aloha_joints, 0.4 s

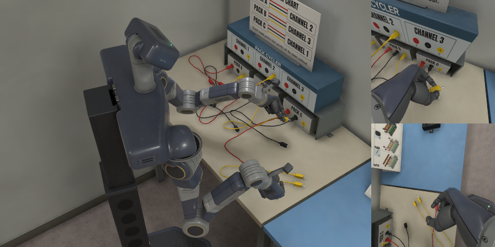R joints 39 10 -19 129 28 -109 103, 422 -208 1031, 52 73 -44, 18 -60 -78, 13, tips 16 27 124, 15 67 125, 7 43 74, -10 40 66, -22 39 59. L joints 27 40 -54 95 11 -84 104, 593 106 995, 37 -55 -75, -58 -77 27, 2, tips 15 -34 124, 16 -57 125, 7 -44 66, -10 -41 58, -21 -40 53. Torso joints 644. Base. Camera -100 -1095 2266, 16 71 -69, 96 -28 -6
[0.466, 0.693, -0.948, 1.662, 0.186, -1.458, 1.822, 0.02, 0.015, -0.034, 0.124, 0.016, -0.057, 0.125, 0.007, -0.044, 0.066, -0.010, -0.041, 0.058, -0.021, -0.040, 0.053, 0.676, 0.175, -0.327, 2.256, 0.483, -1.899, 1.789, 0.14, 0.016, 0.027, 0.124, 0.015, 0.067, 0.125, 0.007, 0.043, 0.074, -0.010, 0.040, 0.066, -0.022, 0.039, 0.059, 0.644, 0.000, 0.000, 0.000]

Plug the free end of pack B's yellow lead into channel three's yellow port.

[0.255, 0.805, -0.765, 1.498, 0.094, -1.721, 2.365, 0.00, 0.019, -0.058, 0.114, 0.021, -0.033, 0.114, 0.007, -0.045, 0.063, -0.010, -0.041, 0.057, -0.021, -0.041, 0.051, 0.677, 0.172, -0.327, 2.256, 0.483, -1.898, 1.787, 0.14, 0.016, 0.028, 0.124, 0.015, 0.068, 0.125, 0.007, 0.044, 0.074, -0.010, 0.040, 0.066, -0.022, 0.039, 0.059, 0.644, 0.000, 0.000, 0.000]
